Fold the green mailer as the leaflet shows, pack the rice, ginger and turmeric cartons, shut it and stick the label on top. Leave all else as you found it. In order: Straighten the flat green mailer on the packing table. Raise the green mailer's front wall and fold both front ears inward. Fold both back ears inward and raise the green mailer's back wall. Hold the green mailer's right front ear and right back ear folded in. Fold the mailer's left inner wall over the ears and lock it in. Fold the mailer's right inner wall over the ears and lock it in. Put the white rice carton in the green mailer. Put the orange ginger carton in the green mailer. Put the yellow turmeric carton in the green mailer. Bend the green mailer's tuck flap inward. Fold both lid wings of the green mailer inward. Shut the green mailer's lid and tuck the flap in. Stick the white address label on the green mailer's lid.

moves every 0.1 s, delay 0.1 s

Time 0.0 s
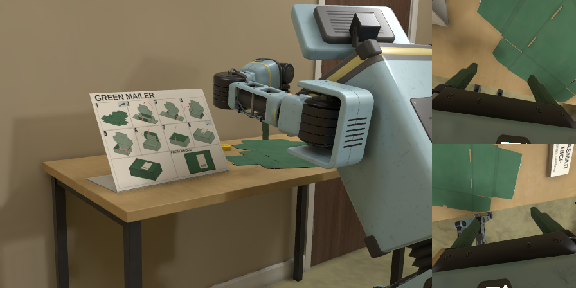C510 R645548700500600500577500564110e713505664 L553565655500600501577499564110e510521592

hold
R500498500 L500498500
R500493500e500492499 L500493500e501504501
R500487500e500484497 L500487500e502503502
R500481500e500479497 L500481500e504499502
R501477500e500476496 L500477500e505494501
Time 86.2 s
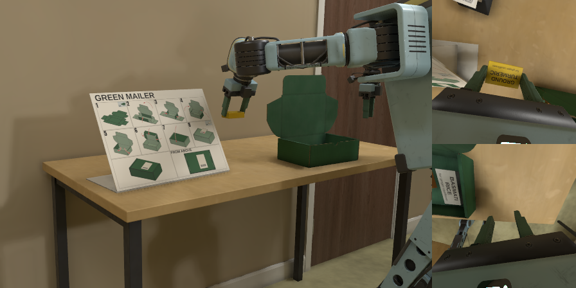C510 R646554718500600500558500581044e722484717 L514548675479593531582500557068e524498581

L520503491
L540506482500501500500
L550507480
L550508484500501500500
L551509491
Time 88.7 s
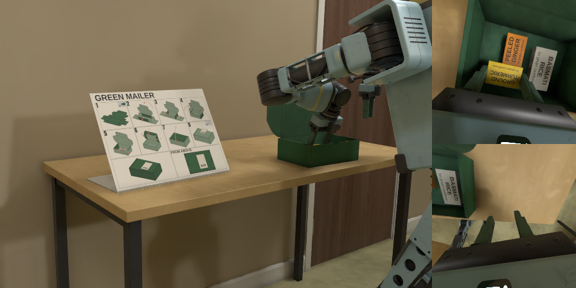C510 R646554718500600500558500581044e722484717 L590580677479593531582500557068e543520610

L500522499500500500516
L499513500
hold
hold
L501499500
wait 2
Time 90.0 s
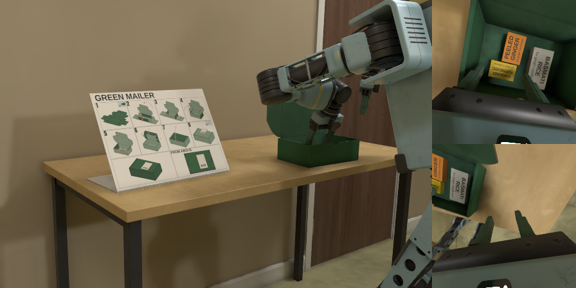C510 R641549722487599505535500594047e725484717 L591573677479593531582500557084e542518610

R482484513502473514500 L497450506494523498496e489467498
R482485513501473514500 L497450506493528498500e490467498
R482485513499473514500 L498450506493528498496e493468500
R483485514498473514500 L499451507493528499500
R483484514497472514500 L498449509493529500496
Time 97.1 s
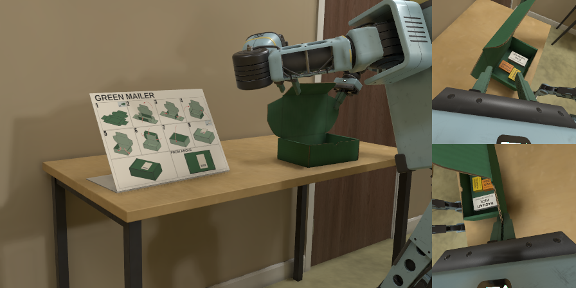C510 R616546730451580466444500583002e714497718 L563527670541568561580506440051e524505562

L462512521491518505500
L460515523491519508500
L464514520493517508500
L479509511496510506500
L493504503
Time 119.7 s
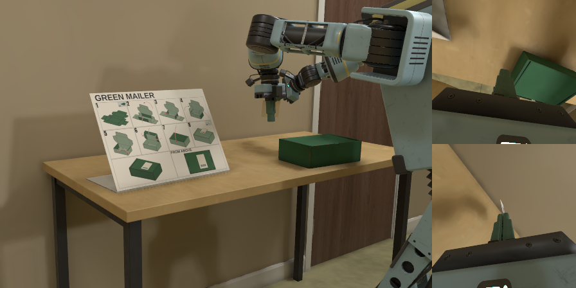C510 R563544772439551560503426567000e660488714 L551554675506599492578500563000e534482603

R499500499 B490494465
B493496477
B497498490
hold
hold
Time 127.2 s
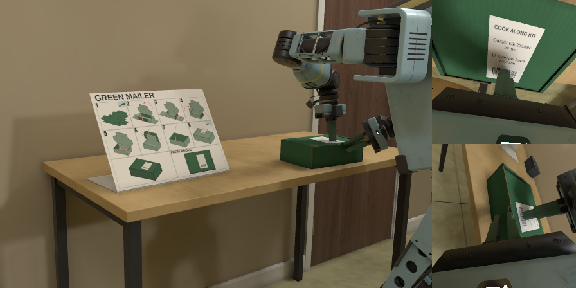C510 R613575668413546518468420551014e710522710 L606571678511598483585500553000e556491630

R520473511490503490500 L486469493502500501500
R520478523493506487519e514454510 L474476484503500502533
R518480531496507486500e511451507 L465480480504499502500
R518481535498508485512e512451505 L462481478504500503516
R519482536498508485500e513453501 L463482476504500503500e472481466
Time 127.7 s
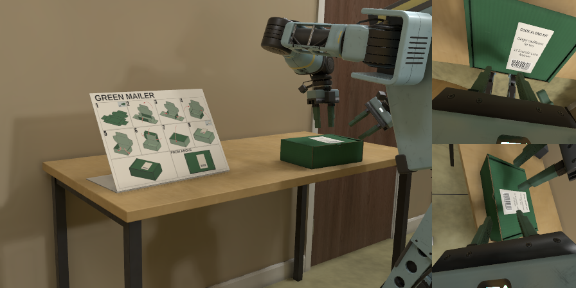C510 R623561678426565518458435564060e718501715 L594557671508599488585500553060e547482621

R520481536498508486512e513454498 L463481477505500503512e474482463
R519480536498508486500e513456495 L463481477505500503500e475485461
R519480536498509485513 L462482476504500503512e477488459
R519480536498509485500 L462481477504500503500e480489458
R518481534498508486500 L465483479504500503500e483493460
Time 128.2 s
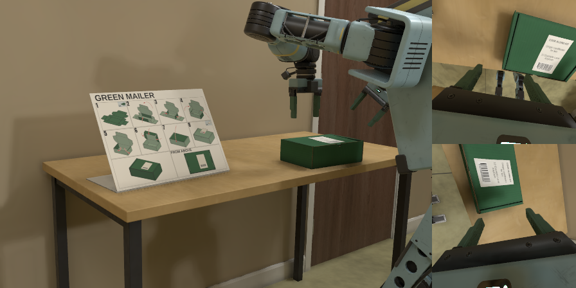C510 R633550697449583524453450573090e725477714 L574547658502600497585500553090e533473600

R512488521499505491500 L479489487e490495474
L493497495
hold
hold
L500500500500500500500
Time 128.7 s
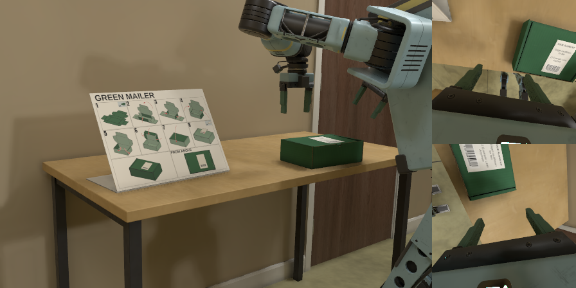C510 R637546705459588526452456576090e728469712 L566543654500600500585500553090e528471589

hold
hold
R499501500
hold
hold
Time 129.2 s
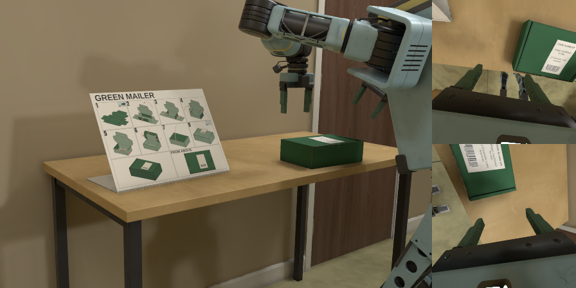C510 R637546704459588526452456576090e727469712 L566543654500600500585500553090e528471589

hold
hold
hold
hold
hold
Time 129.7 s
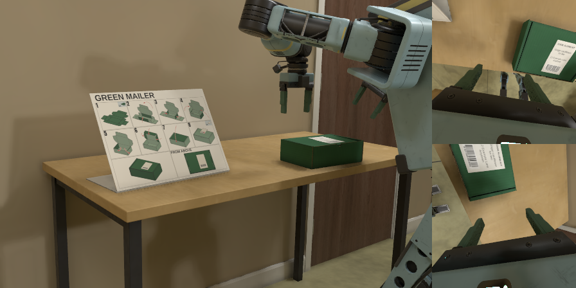C510 R637546704459588526452456576090e727469712 L566543654500600500585500553090e528471589

hold
hold
hold
hold
hold
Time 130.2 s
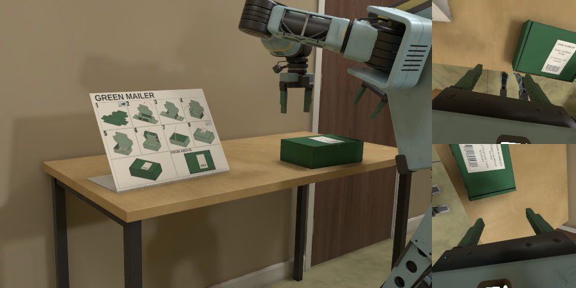C510 R637546704459588526452456576090e727469712 L566543654500600500585500553090e528471589

done
